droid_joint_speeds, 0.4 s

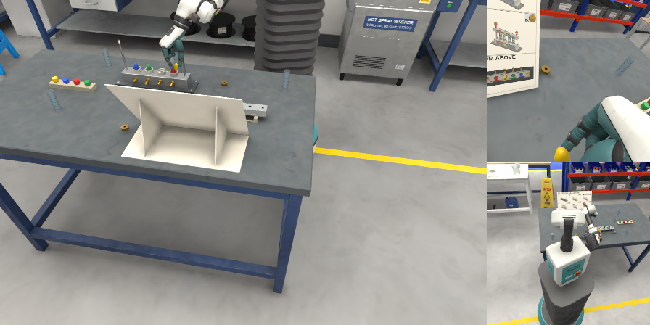R joints 29 39 70 9 -75 62, 515 -609 1004, 17 8 -98, 32 -95 -3, 6, tips 17 32 124, 16 60 126, 7 45 63, -10 43 56, -22 41 51. Torso joints 448. Base. Camera 1728 -549 1663, -69 12 -71, 17 99 1

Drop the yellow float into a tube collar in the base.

[-0.35, 0.26, 0.16, 0.12, 0.16, 0.88, 1.00, -0.003, 0.000, 0.000, 0.000, 0.000, 0.000, 0.000, 0.000, 0.000, 0.000, 0.000, 0.000, 0.000, 0.000, 0.000, 0.000, 0.000, 0.000, 0.000]
